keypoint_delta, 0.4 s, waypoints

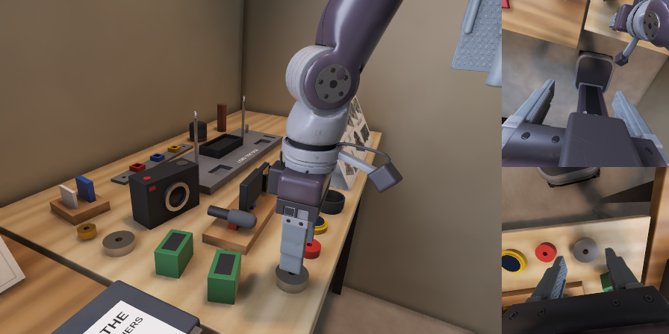R 77 268 349, 0 100 0, -37 0 -93, 61. L 157 9 211, 0 100 0, 37 0 93, 94. Base. Camera 331, 2 40 92, 100 -5 0

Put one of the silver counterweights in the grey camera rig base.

R498548503498501499498500499 L501501501
